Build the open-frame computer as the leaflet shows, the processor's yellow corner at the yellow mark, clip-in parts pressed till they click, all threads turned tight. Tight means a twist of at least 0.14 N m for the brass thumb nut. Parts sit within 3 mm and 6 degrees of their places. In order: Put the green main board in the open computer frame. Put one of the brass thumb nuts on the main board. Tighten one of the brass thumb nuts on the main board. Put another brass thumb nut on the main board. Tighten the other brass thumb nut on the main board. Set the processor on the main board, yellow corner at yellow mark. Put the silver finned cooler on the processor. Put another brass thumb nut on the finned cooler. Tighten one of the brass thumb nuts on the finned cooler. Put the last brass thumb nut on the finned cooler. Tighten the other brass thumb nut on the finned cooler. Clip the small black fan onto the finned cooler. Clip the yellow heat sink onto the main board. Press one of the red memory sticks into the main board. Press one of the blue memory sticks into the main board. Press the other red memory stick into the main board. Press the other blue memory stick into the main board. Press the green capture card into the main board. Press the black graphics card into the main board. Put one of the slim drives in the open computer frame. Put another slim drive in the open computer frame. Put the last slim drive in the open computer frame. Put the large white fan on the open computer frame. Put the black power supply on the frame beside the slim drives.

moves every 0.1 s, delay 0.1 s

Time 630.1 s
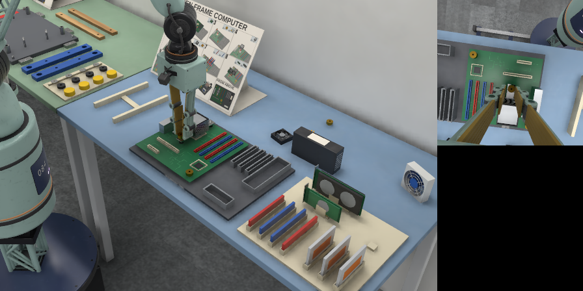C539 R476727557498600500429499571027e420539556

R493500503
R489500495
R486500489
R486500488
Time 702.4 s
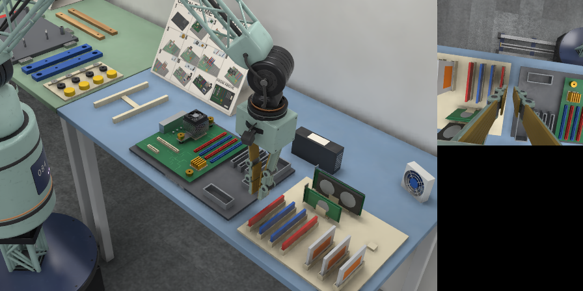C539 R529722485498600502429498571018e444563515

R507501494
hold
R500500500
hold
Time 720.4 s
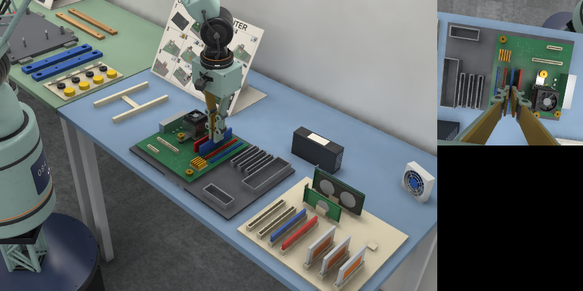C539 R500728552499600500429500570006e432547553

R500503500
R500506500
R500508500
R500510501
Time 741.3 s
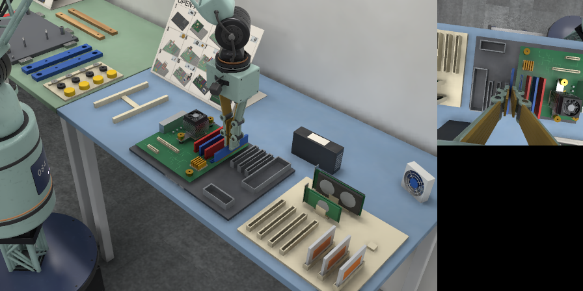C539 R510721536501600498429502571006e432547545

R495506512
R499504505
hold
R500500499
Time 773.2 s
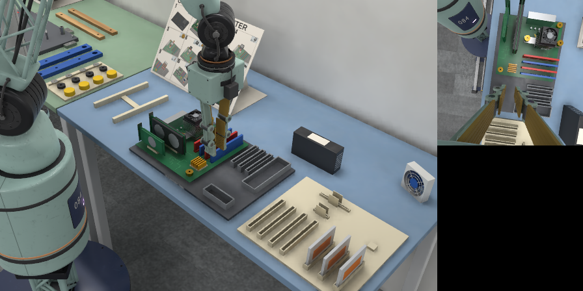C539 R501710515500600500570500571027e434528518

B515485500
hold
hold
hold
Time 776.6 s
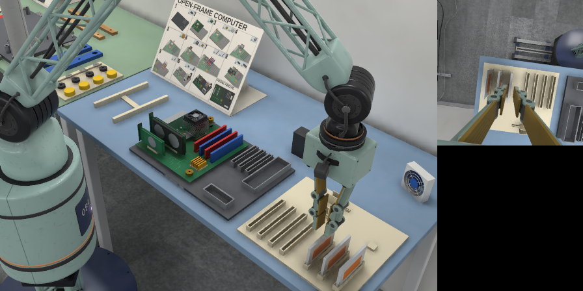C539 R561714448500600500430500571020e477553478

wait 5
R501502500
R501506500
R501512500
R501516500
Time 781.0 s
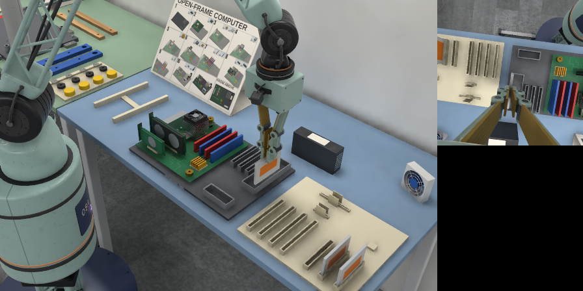C539 R533712512501600498430502571006e458536513

R479502548
R481502543
R484502537
R489502526
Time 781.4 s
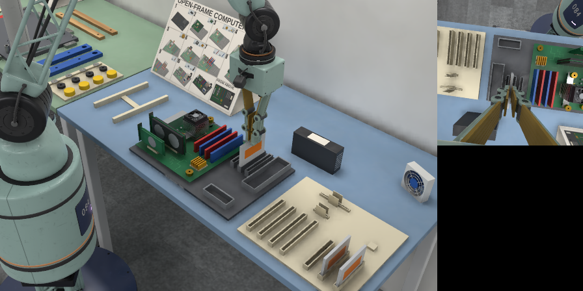C539 R525713531501600498430502571006e454534523

R494502516
R498501507502499501500
hold
hold
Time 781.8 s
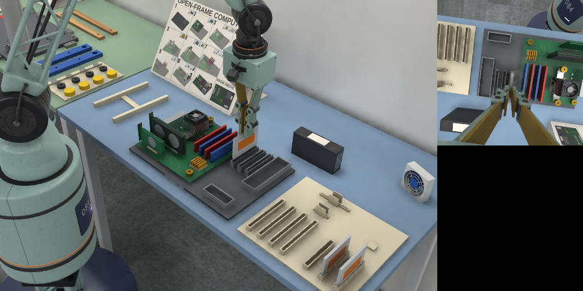C539 R521714539500600499429501571006e453534527

hold
hold
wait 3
R500501500
R500504500500501500500
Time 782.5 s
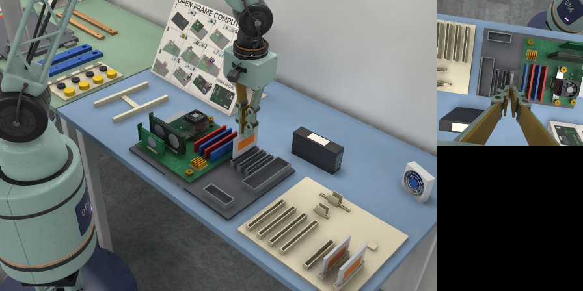C539 R521714539500600500429500570006e453534526

R499507500
R499510500
R500512500
R500514500
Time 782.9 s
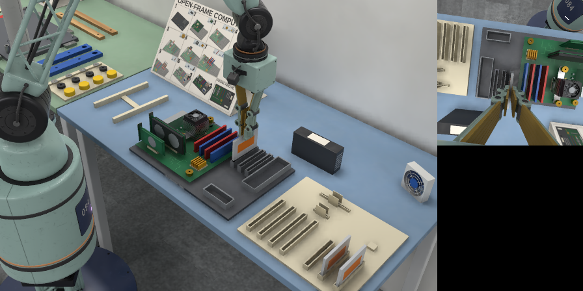C539 R521717539500600500430500571006e455535527

R500513500
R500509500
R500505500
hold
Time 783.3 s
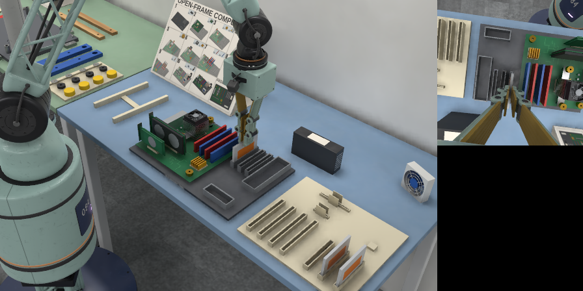C539 R521722539500600500430500571006e459538528

hold
R500501500500500500510
R500501500500500500507
hold
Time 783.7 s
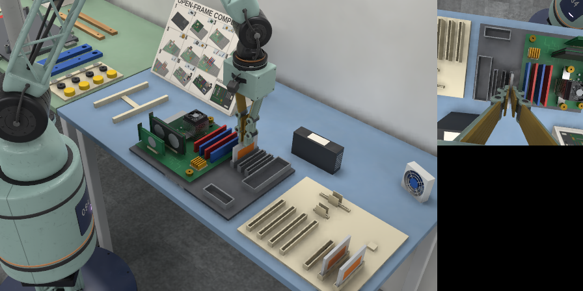C539 R521722539500600500430500571010e459538528

hold
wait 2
R500497500
R500492500
R500485500
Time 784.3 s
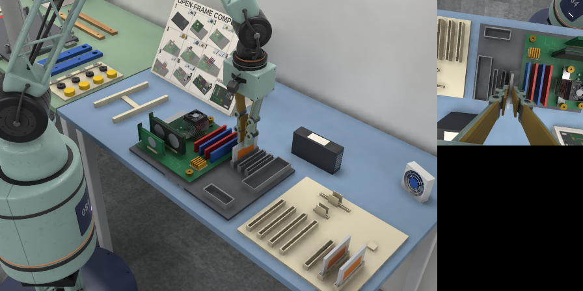C539 R521721539500600500430500571013e459538528

R501479498
R505478490
R509481481500500500506
R515489469
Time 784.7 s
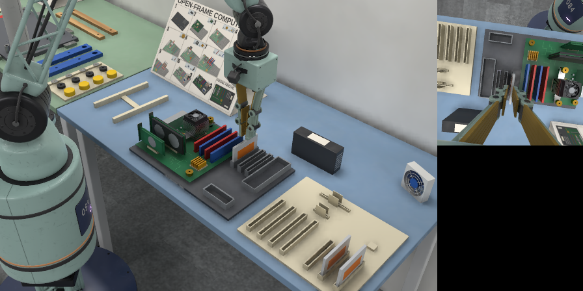C539 R523712535500600500430500571014e452534524

R520495459
R523500452
R524502450
R524502449
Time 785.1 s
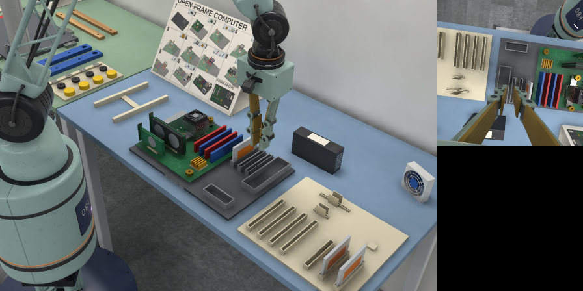C539 R531711520500600501430499571019e455535517

R525502449
R525502449
R524503449
R525503449
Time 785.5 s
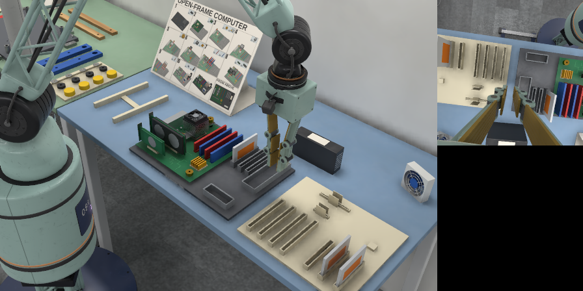C539 R541712499499600502430498571019e462539506

R525502449
R525502449
R524502449
R525503448
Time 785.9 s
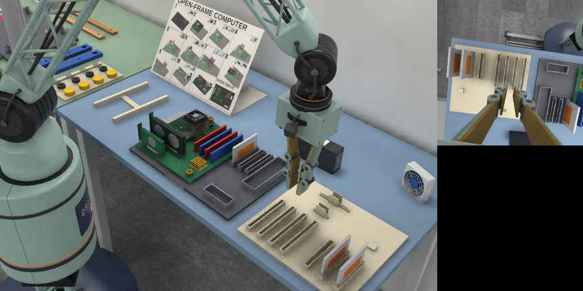C539 R551712478499600502430498571019e469544495

R525503449
R525503449
R524502450
R522502454
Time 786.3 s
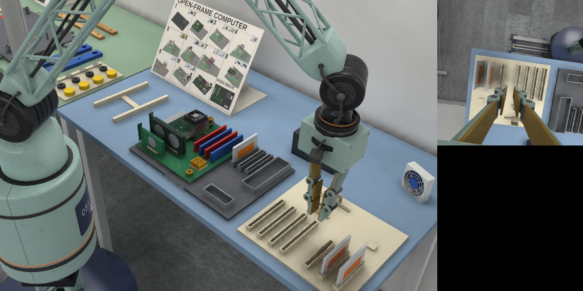C539 R561713456499600502430498571019e475551483

R519502461
R514502472
R509502482
R504501492
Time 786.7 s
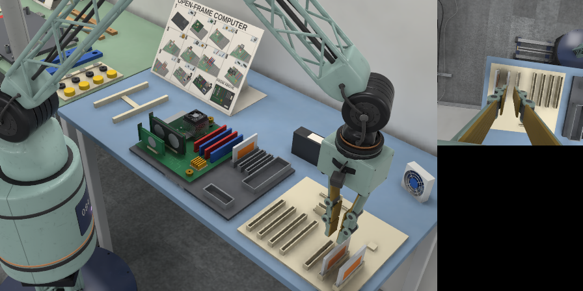C539 R568714442499600502430498571019e480557474

R502500498
hold
hold
hold
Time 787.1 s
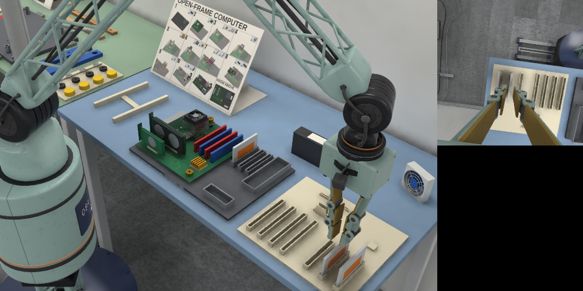C539 R569714441500600500430500571019e481558474

hold
hold
R500503500
R501507500
R501512500
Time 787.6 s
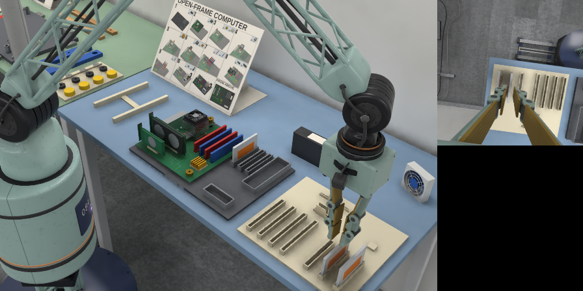C539 R569714441500600500430500571019e481558474

R501516500
R500517500
R500515500
R500509500
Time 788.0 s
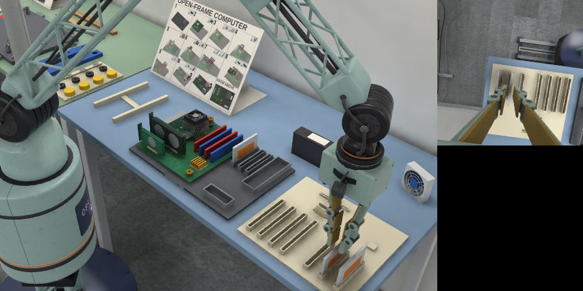C539 R569720441500600500430500571019e484561473

R500505500
R500502500
hold
R500500500500500500481
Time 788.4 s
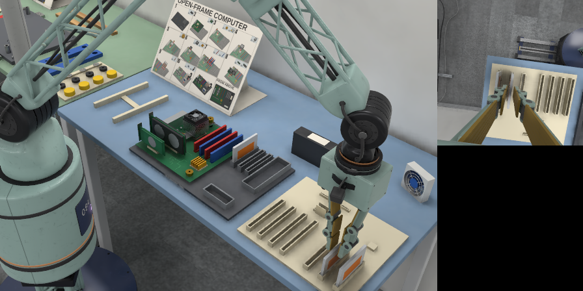C539 R569723441500600500430500571019e485562472

hold
hold
hold
hold
hold
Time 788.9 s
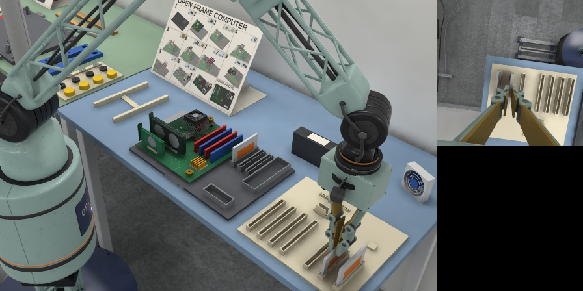C539 R569723441500600500430500571006e485562472

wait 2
R500497500
R500492500
R500484500
R500478501
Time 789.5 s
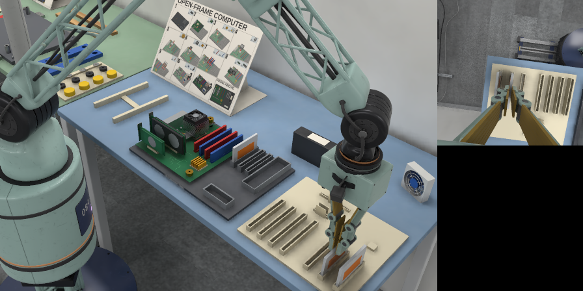C539 R569722441500600500430500571006e484561473

R497475505
R495476512
R489484524
R484491534
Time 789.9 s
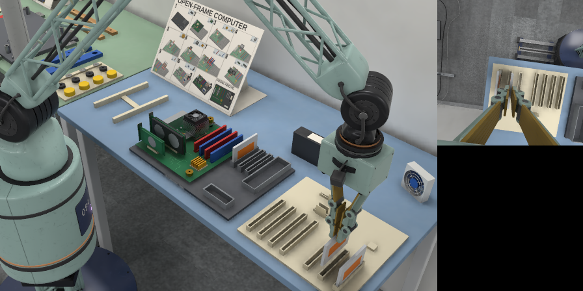C539 R568712443501600500430501571006e479556475

R480498542
R479500547
R478502550
R477502550
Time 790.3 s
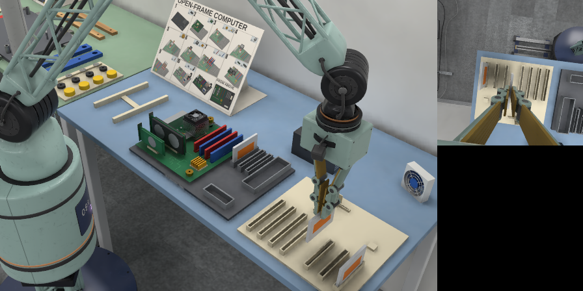C539 R559710462501600499430502571006e472547488

R477502550
R477502550
R477502550
R477502550
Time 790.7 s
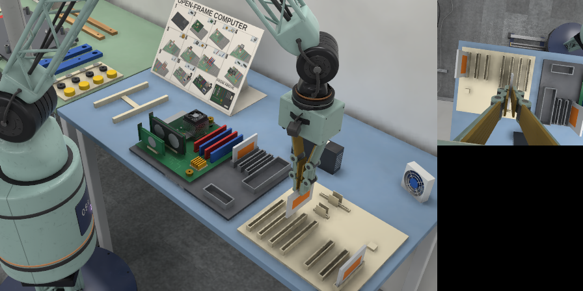C539 R551711480501600498430502571006e468543496

R477502550
R477502550
R477502550
R478503550
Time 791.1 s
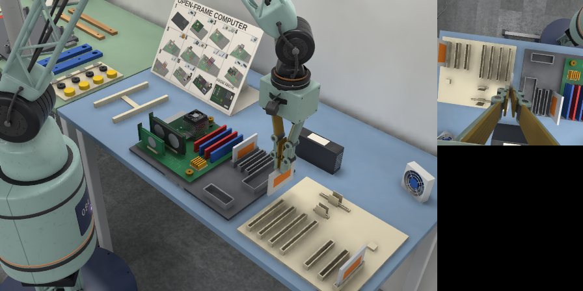C539 R541712501501600498430502571006e462539507

R478502550
R477502549
R479502544
R483502538
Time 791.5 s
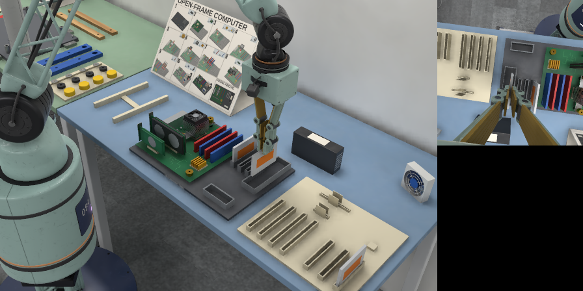C539 R532713522501600498430502571006e458536518

R488502526
R494502516
R498501507
hold
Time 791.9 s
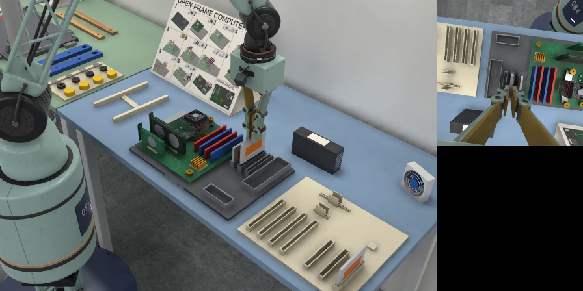C539 R526714534501600499430502571006e455535524

hold
hold
hold
hold
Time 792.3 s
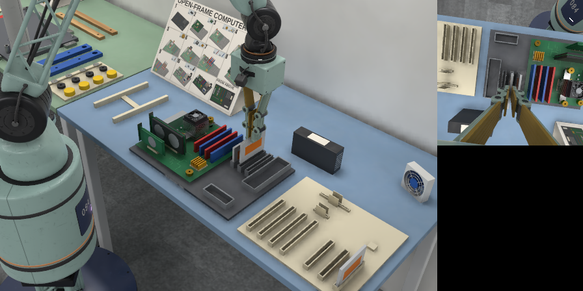C539 R526714534500600500430500571006e456535524

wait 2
R500502501
R500504501500499500500
R500507501
R500509500
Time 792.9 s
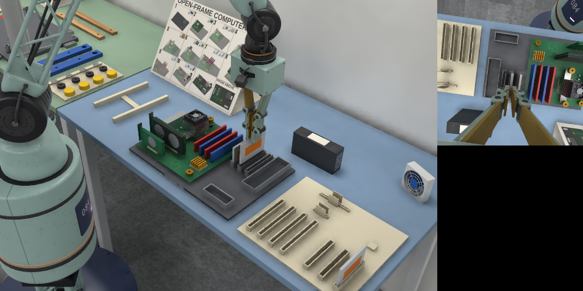C539 R526715534500600500429500570006e456536524

R500512500
R500514500
R500513500
R500509500
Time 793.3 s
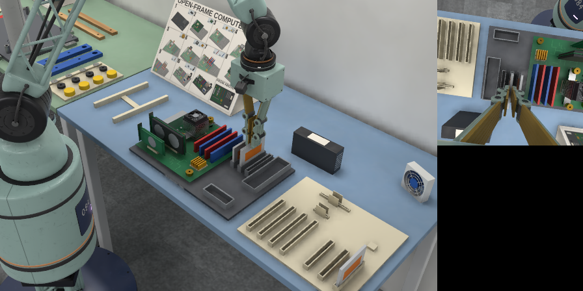C539 R526721534500600500429500570006e460538524

R500504500
hold
hold
R500502500500500500510
R500502500500500500507
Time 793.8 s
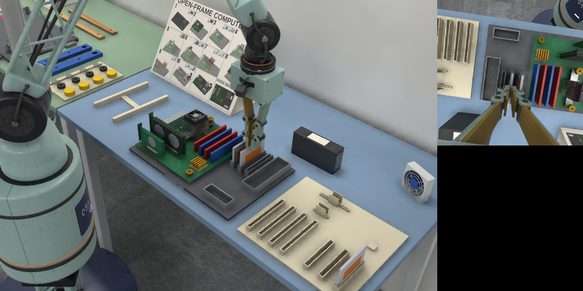C539 R526722534500600500429500570006e462539525

hold
hold
hold
hold
R500496500
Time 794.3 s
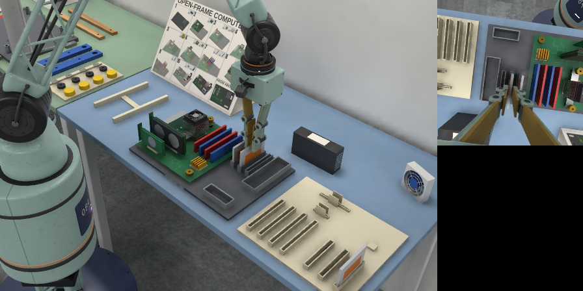C539 R526722534500600500429500570013e462539525

R500491500
R500484499
R501479497
R505478490
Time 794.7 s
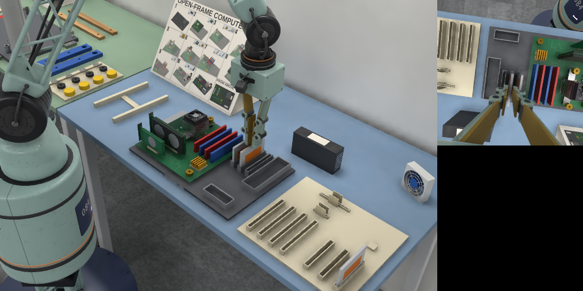C539 R526718534500600500429500570013e459537524

R510481480500500500506
R517489467
R521496457
R525501451
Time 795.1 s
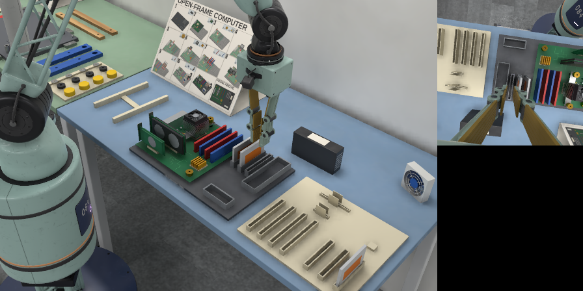C539 R531711524501600500429500570019e455535519

R525502449
R526502448
R525503447
R525502448
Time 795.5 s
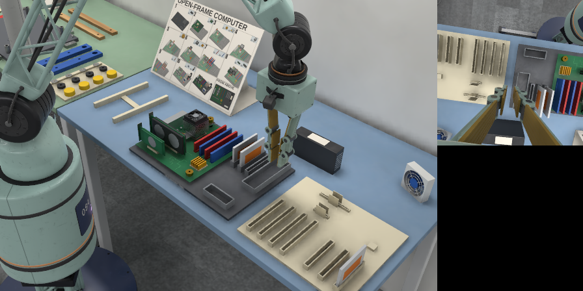C539 R543712500500600502429498570019e464540505

R526502448
R526502448498501499500
R526502447
R526503448
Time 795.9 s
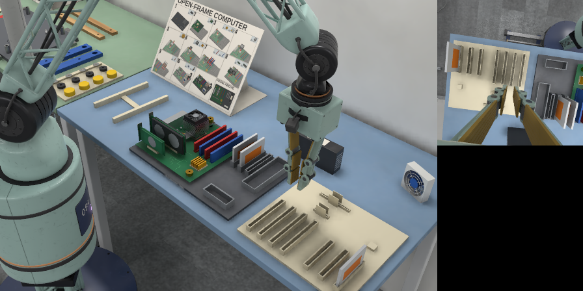C539 R552712482499600502429498571019e469544497

R526503448
R526503448
R525503448
R526503448
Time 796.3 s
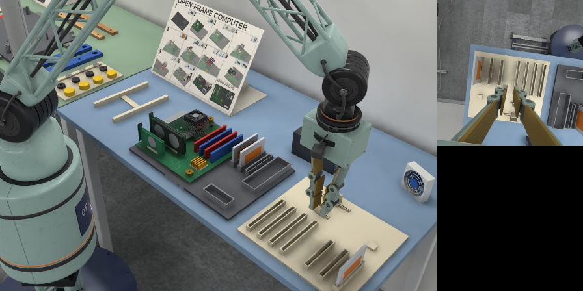C539 R563713460499600502429498571019e476551485

R526502448
R523502452
R520502460
R515502471
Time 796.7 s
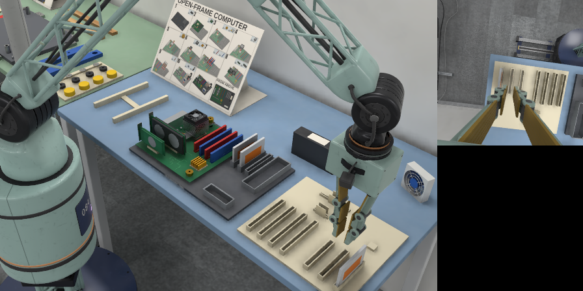C539 R573713440499600502430498571019e483559474

R510501482
R504501491
hold
hold
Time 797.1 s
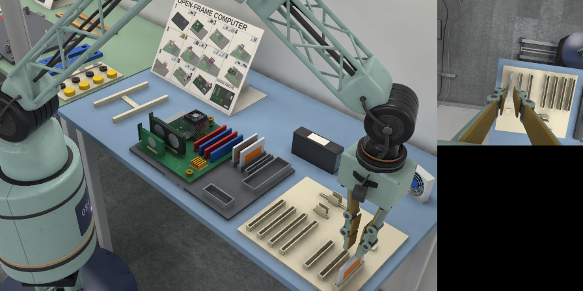C539 R576714433500600501430499571019e485564469

hold
hold
hold
hold
R501503500
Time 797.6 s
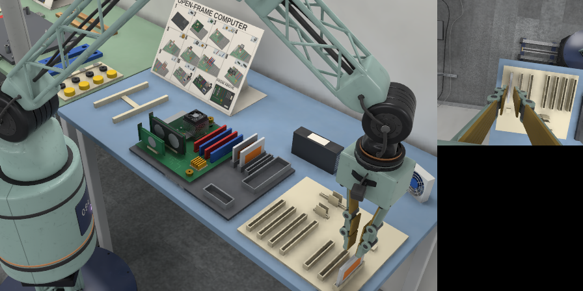C539 R576714433500600500430500571019e485563469

R501506500
R501512500
R501516500
R501517500
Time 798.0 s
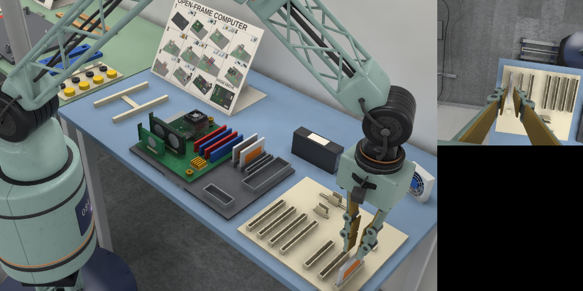C539 R576716433500600500430500571019e486564469

R500515500
R500510500500500500500
hold
R501501500
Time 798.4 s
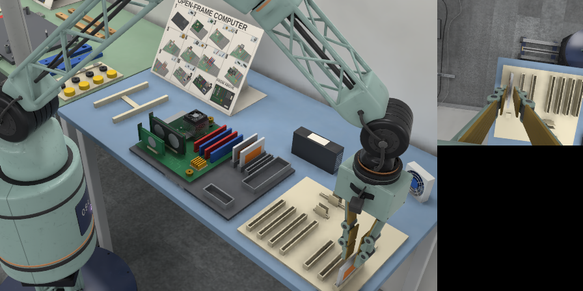C539 R577723433500600500430500571019e489567468

R500500500
R500501500500500500481
hold
hold
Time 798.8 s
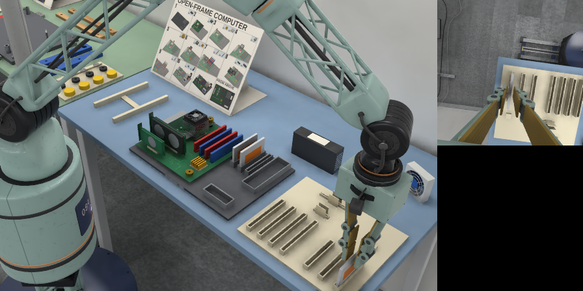C539 R577723433500600500430500571019e489567468

hold
hold
hold
hold
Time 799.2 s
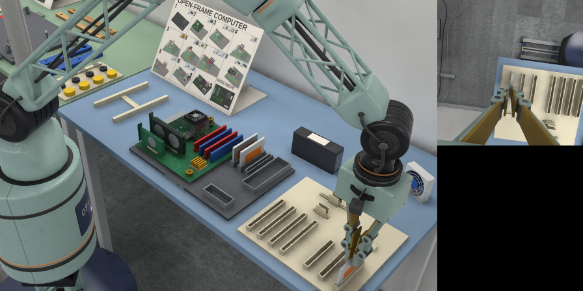C539 R577723433500600500430500571006e489567468

hold
R500496500
R500491500
R500483500
R499478501
R497475506
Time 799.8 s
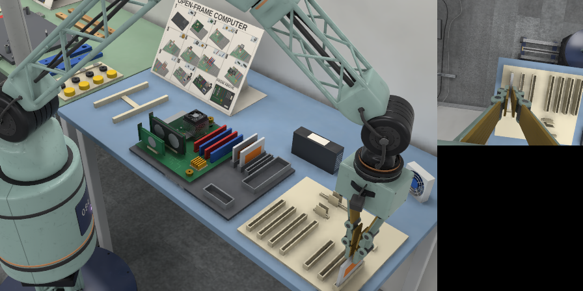C539 R577720433500600500430500571006e488566469

R494477513
R488484525
R483492536
R479498545
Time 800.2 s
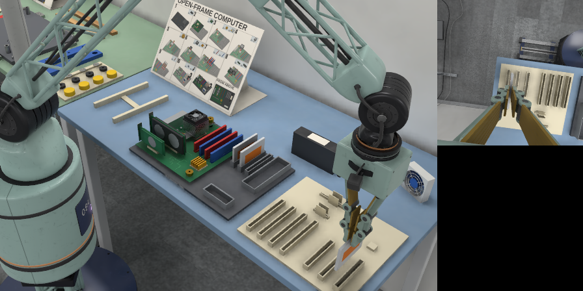C539 R574711439501600500430500571006e482559473

R477500550
R476502551
R476502551
R476502551
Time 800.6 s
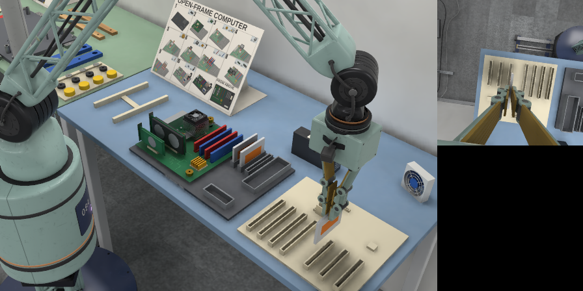C539 R565710458501600499430502571006e476551484

R476502551
R476502551
R476502551
R476502551
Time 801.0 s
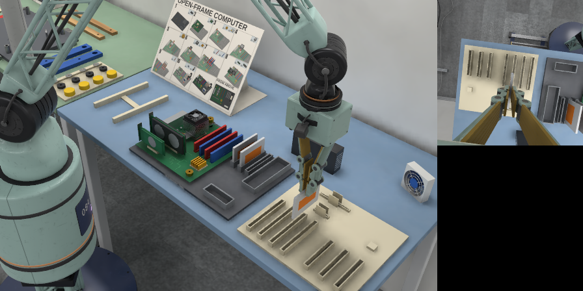C539 R553712482501600499430502571006e469544499

R476502551
R476502551
R476502551
R476502551
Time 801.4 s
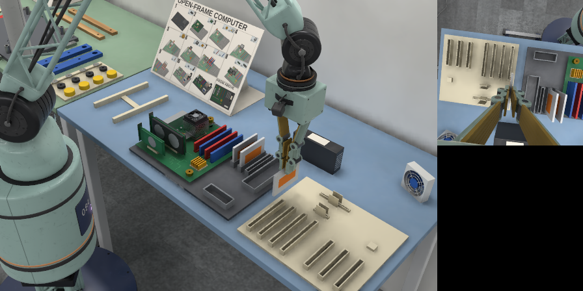C539 R545712501501600498430502571006e465540507

R477503551
R479502546
R482502539
R488502527
